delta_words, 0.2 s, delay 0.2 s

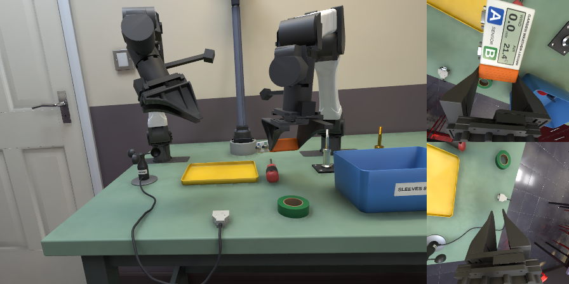R -40 65 543, 39 87 -29, 34 -43 -84, 19. L 158 155 591, -7 100 3, 98 6 18, 66. Camera 264, -2 22 97, 100 7 0

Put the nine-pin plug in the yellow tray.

R right 7 down 30 near 13 tipnear 2 ccw 11 tipleft 7 open 14 L right 0 close 5
